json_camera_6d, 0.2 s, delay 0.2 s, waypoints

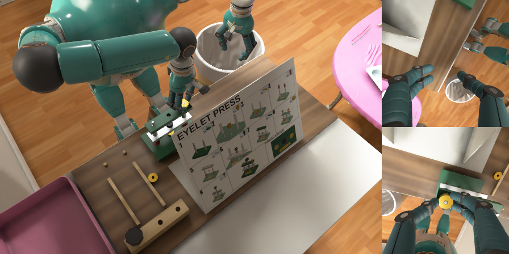R -20 -74 888, 1 51 86, -57 71 -42, 20, tips 0 -20 145, 12 17 146, -12 18 146. L 134 -240 936, 0 51 86, -86 -45 26, 46, tips 0 32 145, 12 -31 146, -12 -31 146. Base. Camera 900, 1 -51 -86
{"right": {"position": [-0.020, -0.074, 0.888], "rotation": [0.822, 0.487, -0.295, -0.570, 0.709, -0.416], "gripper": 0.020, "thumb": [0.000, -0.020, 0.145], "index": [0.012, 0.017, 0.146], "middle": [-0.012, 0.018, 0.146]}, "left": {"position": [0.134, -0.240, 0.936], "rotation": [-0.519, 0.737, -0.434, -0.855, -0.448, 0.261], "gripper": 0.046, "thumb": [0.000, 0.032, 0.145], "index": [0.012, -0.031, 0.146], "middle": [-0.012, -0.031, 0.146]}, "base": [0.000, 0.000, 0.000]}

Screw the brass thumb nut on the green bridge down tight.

{"right": {"position": [-0.021, -0.074, 0.888], "rotation": [0.968, 0.219, -0.124, -0.252, 0.833, -0.494], "gripper": 0.024, "thumb": [0.000, -0.022, 0.145], "index": [0.012, 0.019, 0.146], "middle": [-0.012, 0.020, 0.146]}, "left": {"position": [0.134, -0.240, 0.936], "rotation": [-0.519, 0.737, -0.434, -0.855, -0.448, 0.261], "gripper": 0.045, "thumb": [0.000, 0.031, 0.145], "index": [0.012, -0.031, 0.146], "middle": [-0.012, -0.031, 0.146]}, "base": [0.000, 0.000, 0.000]}
